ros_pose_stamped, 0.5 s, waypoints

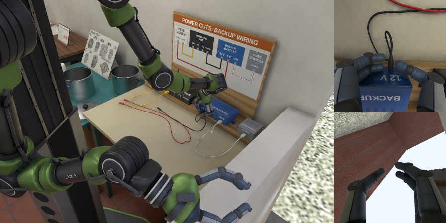R 531 -202 458, 93 35 -8, -26 81 53, 22, tips 0 -20 146, 12 19 147, -12 19 147. L 374 569 51, -4 -6 -100, -84 54 0, 20, tips 0 18 129, 12 -18 130, -12 -20 131. Base. Camera 458 -499 865, -20 77 -61, 96 27 2
right_pose: {position: {x: 0.5315, y: -0.2015, z: 0.4585}, orientation: {x: 0.071, y: 0.730, z: 0.302, w: 0.609}}
right_gripper: {position: 0.0222}
right_thumb: {thumb_x: 0.0000, thumb_y: -0.0204, thumb_z: 0.1457}
right_index: {index_x: 0.0115, index_y: 0.0190, index_z: 0.1467}
right_middle: {middle_x: -0.0115, middle_y: 0.0187, middle_z: 0.1469}
left_pose: {position: {x: 0.3741, y: 0.5691, z: 0.0508}, orientation: {x: 0.478, y: -0.878, z: 0.018, w: 0.030}}
left_gripper: {position: 0.0200}
left_thumb: {thumb_x: 0.0000, thumb_y: 0.0185, thumb_z: 0.1292}
left_index: {index_x: 0.0115, index_y: -0.0175, index_z: 0.1305}
left_middle: {middle_x: -0.0115, middle_y: -0.0197, middle_z: 0.1309}
base: {forward: 0.0000, left: 0.0000, turn_left: 0.000}

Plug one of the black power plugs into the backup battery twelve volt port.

right_pose: {position: {x: 0.5317, y: -0.2011, z: 0.4583}, orientation: {x: 0.070, y: 0.730, z: 0.302, w: 0.610}}
right_thumb: {thumb_x: 0.0000, thumb_y: -0.0205, thumb_z: 0.1456}
right_index: {index_x: 0.0115, index_y: 0.0183, index_z: 0.1465}
right_middle: {middle_x: -0.0115, middle_y: 0.0182, middle_z: 0.1470}
left_pose: {position: {x: 0.3668, y: 0.5566, z: 0.0993}, orientation: {x: 0.479, y: -0.877, z: 0.019, w: 0.031}}
left_gripper: {position: 0.0194}
left_thumb: {thumb_x: 0.0000, thumb_y: 0.0184, thumb_z: 0.1300}
left_index: {index_x: 0.0115, index_y: -0.0175, index_z: 0.1306}
left_middle: {middle_x: -0.0115, middle_y: -0.0169, middle_z: 0.1308}
base: {forward: 0.0000, left: 0.0001, turn_left: 0.000}
